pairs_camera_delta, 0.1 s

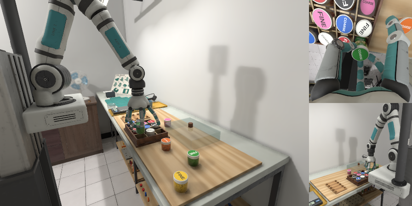R -74 105 747, 4 97 25, -30 25 -92, 40, tips 0 -29 146, 89 -29 145, 16 23 146, -16 22 146, -89 -29 145. Base. Camera 1264, -4 -97 -25

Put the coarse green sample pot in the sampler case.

position x=-1 y=+11 z=+2 grip=-15 thumb thumb_x=+0 thumb_y=+10 thumb_z=-4 index index_x=+0 index_y=+0 index_z=+0 middle middle_x=-5 middle_y=-7 middle_z=-3 ring ring_x=+6 ring_y=-7 ring_z=-4 little little_x=+0 little_y=+0 little_z=+0
